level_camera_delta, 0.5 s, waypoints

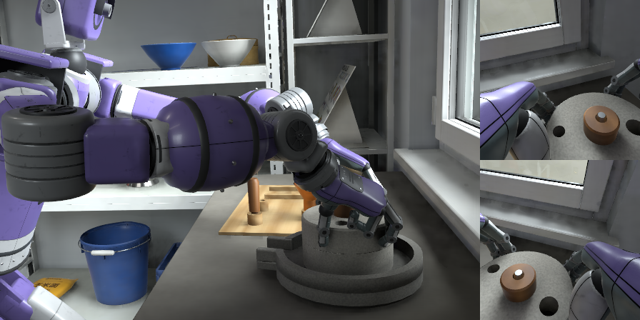R 164 276 753, 3 90 44, 99 3 -14, 80, tips -3 0 121, 19 101 124, 3 89 125, -10 42 56. L 178 274 857, -6 90 -42, -100 -3 8, 76, tips -6 -1 121, 16 -97 124, 2 -87 125, -12 -84 122. Base. Camera 373, -1 20 98, 100 5 0

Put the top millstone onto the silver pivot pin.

R497484472486496501507t503495500i501503500m500506500r500499502 L504483528515502498517t523509503i505496501m502487500r500484500
